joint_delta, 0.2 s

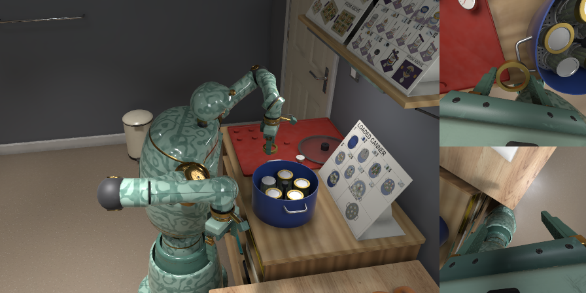R joints 66 137 -37 141 -86 102 -168, 229 -419 195, 0 0 -100, -48 -88 0, 110. L joints 132 46 -97 130 149 -108 105, 374 163 174, -1 1 -100, -20 -98 0, 63. Torso joints 229. Base. Camera 319 -1267 1100, -9 83 -54, 99 10 -1

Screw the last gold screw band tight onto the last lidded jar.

R501500498499500500499500 L530379477458481589675490 B500500500
